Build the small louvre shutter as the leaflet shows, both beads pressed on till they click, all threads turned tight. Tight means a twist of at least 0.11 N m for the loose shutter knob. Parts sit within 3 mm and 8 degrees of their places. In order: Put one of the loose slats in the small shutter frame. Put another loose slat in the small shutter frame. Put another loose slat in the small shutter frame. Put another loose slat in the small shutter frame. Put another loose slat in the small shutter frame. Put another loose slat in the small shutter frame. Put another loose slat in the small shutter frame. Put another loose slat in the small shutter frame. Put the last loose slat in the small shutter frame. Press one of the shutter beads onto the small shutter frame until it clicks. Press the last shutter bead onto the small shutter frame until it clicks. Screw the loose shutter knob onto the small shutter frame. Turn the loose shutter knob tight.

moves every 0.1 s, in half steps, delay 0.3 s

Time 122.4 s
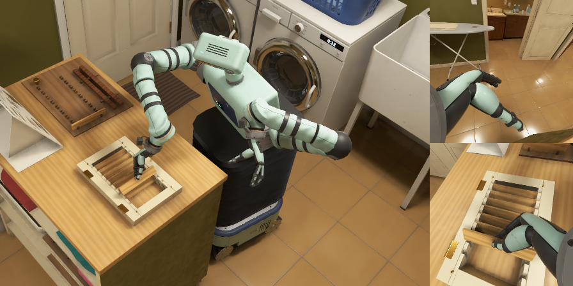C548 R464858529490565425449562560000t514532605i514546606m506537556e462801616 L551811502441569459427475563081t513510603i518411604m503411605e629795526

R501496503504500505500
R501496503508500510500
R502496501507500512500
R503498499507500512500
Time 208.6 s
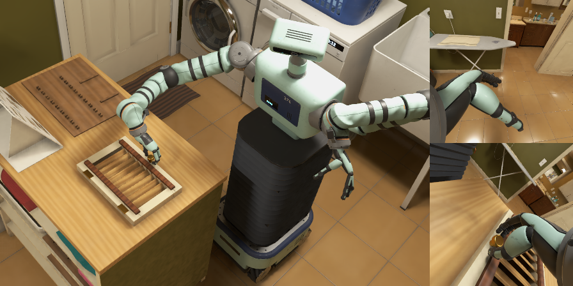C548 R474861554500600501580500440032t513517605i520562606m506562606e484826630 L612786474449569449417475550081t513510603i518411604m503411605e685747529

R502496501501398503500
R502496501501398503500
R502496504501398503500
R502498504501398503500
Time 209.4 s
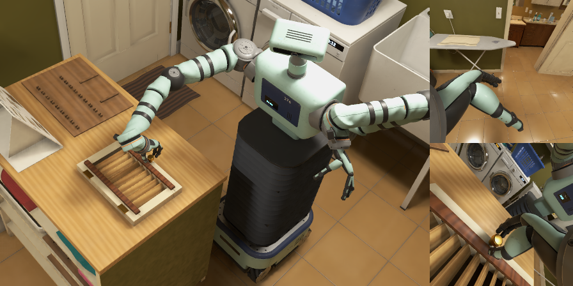C548 R474860553501600499563500578032t513517605i520562606m506562606e490800598 L612786474449569449417475549081t513510603i518411604m503411605e685747529

R501498503500398500500
R503498502500398500500
R502498504500400500500e482476539
R501498503500400500500
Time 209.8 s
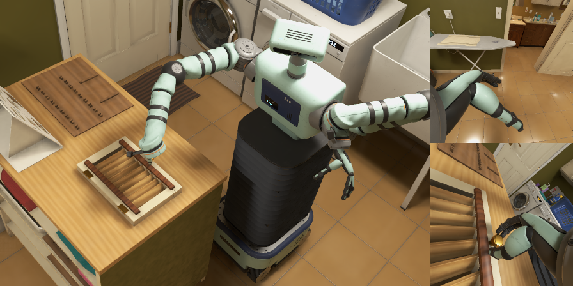C548 R474860554500600500489500599032t513517605i520562606m506562606e490793598 L612786474449569449417475550081t513510603i518411604m503411605e685747529

R501496503500400500500
R501496503500400500500
R501498503498400499500
R501498503498400499500e478502579
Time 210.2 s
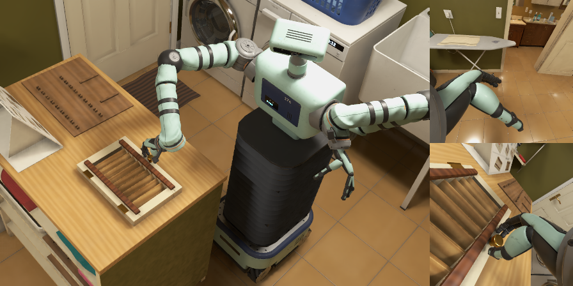C548 R474860554500600500422500563032t513517605i520562606m506562606e487786606 L612786474449569449417475550081t513510603i518411604m503411605e685748529

R501498503498400499500
R498498503499400497500
R498498503499400497500
R499496502498400499500
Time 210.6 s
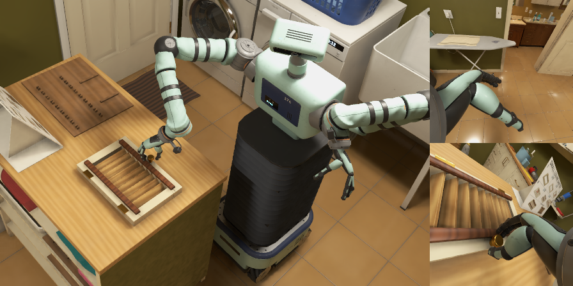C548 R474860554500600501400500491032t513517605i520562606m506562606e482783621 L612786474449569449417475550081t513510603i518411604m503411605e685748529

R499498502499402497500
R498498503498414496500
R497496501497430498500
R496494500497460498500
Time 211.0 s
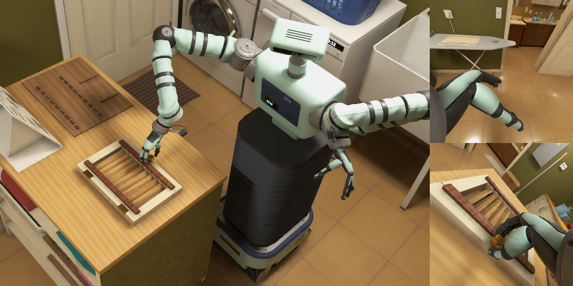C548 R475860554499600501436501424032t513517605i520562606m506562606e480784638 L612786474449569449417475550081t513510603i518411604m503411605e685748529

R498496499498488499500
hold
hold
R499496502t500504500i500495500m500497500
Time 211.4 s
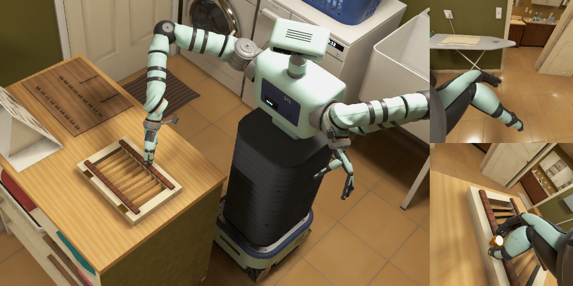C548 R474860554500600500482500402032t513517605i520562606m506562606e481782642 L612786474449569449417475550081t513510603i518411604m503411605e685748529

R499496502498502499500t500507500i500493500m500494500
Ri500493500
Rt500506500i500493500m500494500
R502496501500502500500t500500499i500493500m500494500
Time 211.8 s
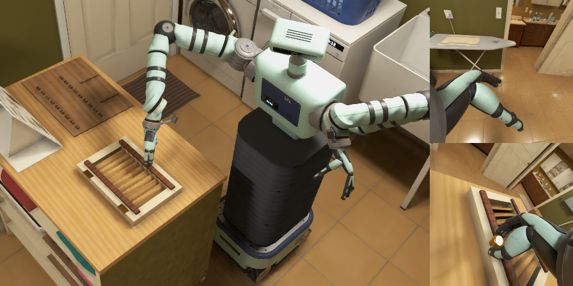C548 R474860554500600500482500402031t513517605i520561606m506561606e481783642 L612786474449569449417475550081t513510603i518411604m503411605e685748529

Ri500498499m500494499
R502498501500502500500t500505499i499496499m500498499
R501498503500504500500t501511498i499495498m500498498
R502496504500508500500
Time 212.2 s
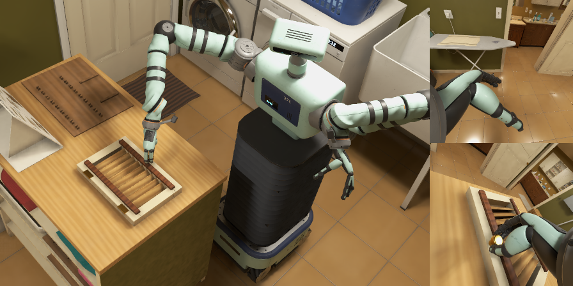C548 R474860554500600500481500402020t513522605i521554606m506555606e481783642 L612786474449569449417475550081t513510603i518411604m503411605e685747529

R501498503500518500500t500508499i499496499
R502498501500540500500i499495499
R502498501502564501500
R502498501502586501500t502507498
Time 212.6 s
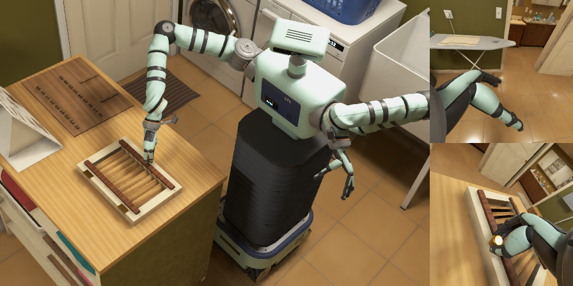C548 R474860554501600500478500403018t513523605i521554606m506554605e481783642 L612786474449569449417475550081t513510603i518411604m503411605e685748529

R500498500500602500500t503508498i499494498m499496499e500498445
R500498500499608502500t503509498
R502496501501608503500
R502496501502608501500
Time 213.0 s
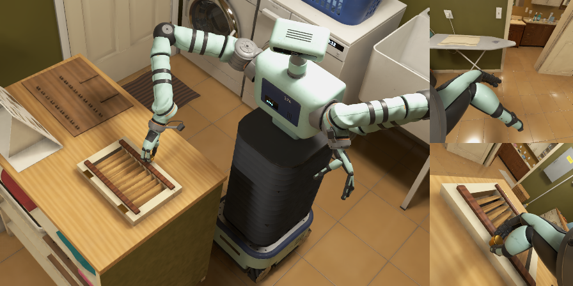C548 R474860554501600501437501422018t512523605i521553606m506555605e480784639 L612786474449569449417475550081t513510603i518411604m503411605e685747529

R502498501503608499500
R502498501503608499500
R502496501502608501500
R502496501502608501500
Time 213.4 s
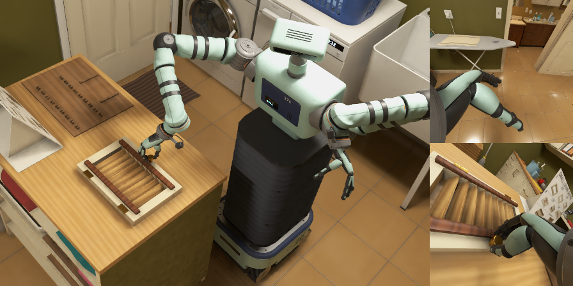C548 R474860554501600499400501493018t512522605i521552606m505553605e482783622 L612786474449569449417475549081t513510603i518411604m503411605e685747529

R502498501503608499500
R502498501501608498500
R502496501500608500500
R502498501500606500500
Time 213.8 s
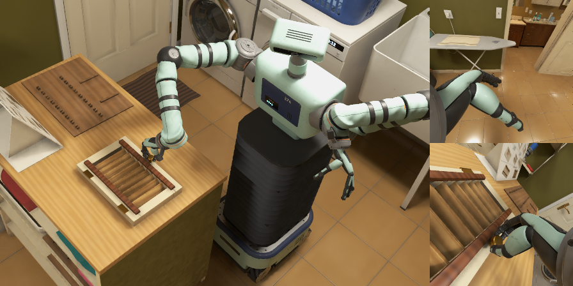C548 R474860554500600499427501568018t511523605i521552606m505554605e487786606 L612786474449569449417475550081t513510603i518411604m503411605e685747529

R502498501501606498500e512546477
R502496501499608497500
R502498501498608499500
R502498501500606500500
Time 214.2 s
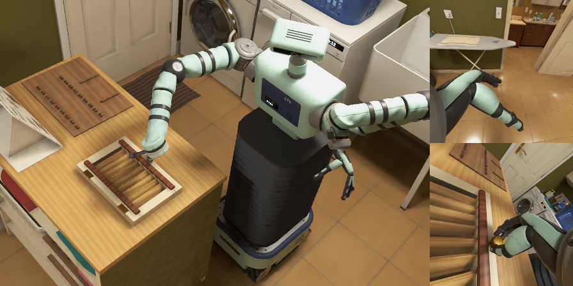C548 R474860554500600500499500600018t512523605i521553606m505554605e491792597 L612786474449569449417475550081t513510603i518411604m503411605e685747529

R501498503500606500500
R502498504498606499500
R502498504498608499500
R501498503500608500500e475570591
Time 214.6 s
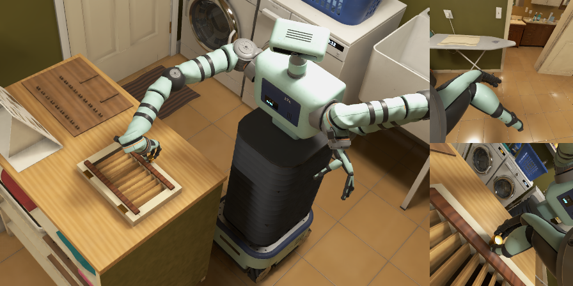C548 R474860553500600500573500569018t512524605i521554606m505555606e490801598 L612786474449569449417475550081t513510603i518411604m503411605e685747529

R501498503500608500500
R501498503498608499500
R501498503498608499500
R501498503497608501500e517572580
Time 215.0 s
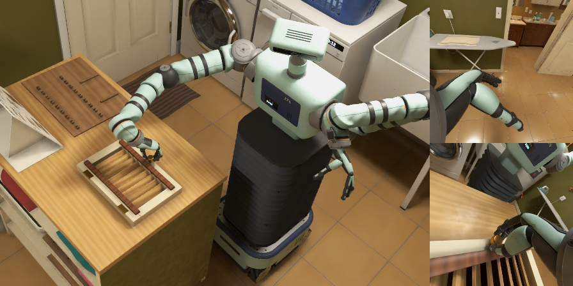C548 R474860553500600501600500494018t513523605i521553606m505554605e484813615 L612786474449569449417475550081t513510603i518411604m503411605e685748529

R502498501497608501500
R502498501497606501500
R502498501497604501500e526550538
R502498501498594499500
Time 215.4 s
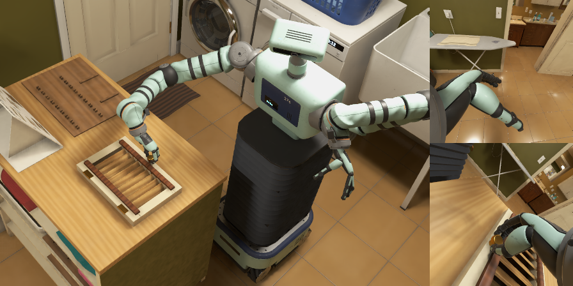C548 R474860554500600501564501423018t512524605i521553606m505554605e485829635 L612786474449569449417475550081t513510603i518411604m503411605e685748529

R502496501498576499500
R502496501499544502500
hold
hold
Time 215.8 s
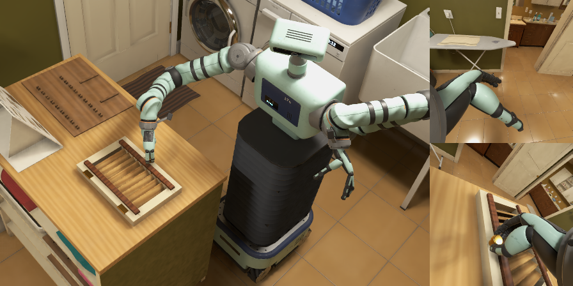C548 R474860554501600500492500400018t513524605i521554606m505554605e490839644 L612786474449569449417475550081t513510603i518411604m503411605e685748529

hold
R503498499500496500500t501504499i499497499m500498499
R503498499500494500500t501500500i500500501m500499500
R503498499500486500500t500499500i500501500m500501500
